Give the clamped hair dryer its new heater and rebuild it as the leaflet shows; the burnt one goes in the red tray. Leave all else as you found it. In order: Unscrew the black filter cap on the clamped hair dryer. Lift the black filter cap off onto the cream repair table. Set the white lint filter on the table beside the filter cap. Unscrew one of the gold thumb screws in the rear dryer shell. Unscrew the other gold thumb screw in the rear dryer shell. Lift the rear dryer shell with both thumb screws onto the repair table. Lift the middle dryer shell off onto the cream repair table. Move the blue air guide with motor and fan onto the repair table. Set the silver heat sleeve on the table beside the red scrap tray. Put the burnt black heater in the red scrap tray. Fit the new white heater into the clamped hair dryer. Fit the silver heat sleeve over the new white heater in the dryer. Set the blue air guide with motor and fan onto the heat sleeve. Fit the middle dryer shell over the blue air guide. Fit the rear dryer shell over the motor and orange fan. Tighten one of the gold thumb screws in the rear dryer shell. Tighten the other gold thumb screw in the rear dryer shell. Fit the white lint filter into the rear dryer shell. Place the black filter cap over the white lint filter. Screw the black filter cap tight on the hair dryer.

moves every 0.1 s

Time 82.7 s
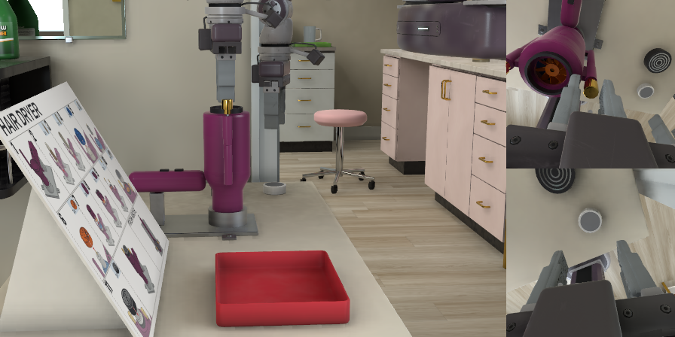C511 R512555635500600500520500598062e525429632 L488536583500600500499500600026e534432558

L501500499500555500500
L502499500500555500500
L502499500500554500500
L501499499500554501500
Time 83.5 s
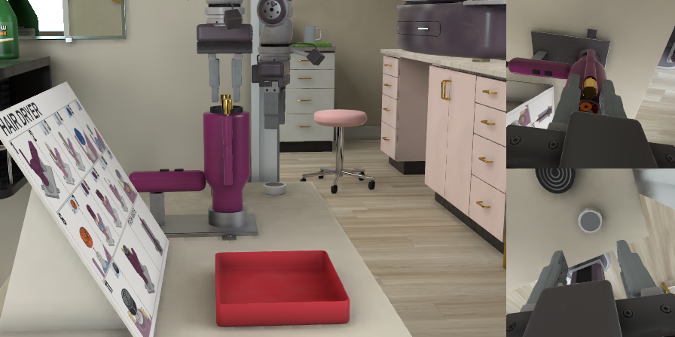C511 R512555635500600500520500598062e525429632 L489537583501600500599499490026e534432558

L501499499500554500500
L501499499500554501500
L501499499500554501500
L501499499500551500500
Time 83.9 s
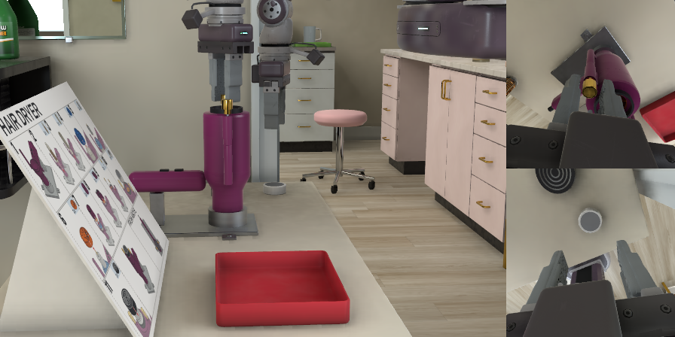C511 R512555635500600500520500598062e525429632 L489537583500600500560500420026e534432558

L501499499500532500500
hold
L501499499500501500500
hold
L501499499500500500474
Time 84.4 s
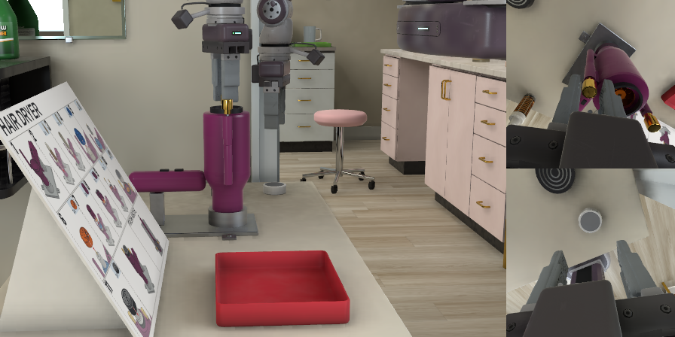C511 R512555635500600500520500598062e525429632 L489537583500600499545499410026e534432558

hold
hold
hold
L502499499500496500500
